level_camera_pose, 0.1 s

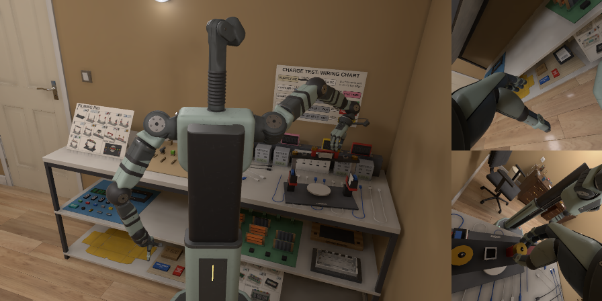R 549 581 1393, 0 100 0, -75 0 -66, 23, tips 14 22 105, 21 57 105, 5 57 106, -9 36 47. L -331 1092 1231, 2 100 1, 3 1 -100, 81, tips 13 10 103, 18 -89 104, 3 -90 105, -11 -90 102. Base. Camera 1620, 1 40 92, 100 -3 0
R637645598500600500425500434023t500500500i500500500m500500500r500500500 L417773558502600501503501400081t500500500i500500500m500500500r500500500 B500500500

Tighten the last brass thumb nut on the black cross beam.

R637644598500600501459501409023t499500500i499501500r500499500
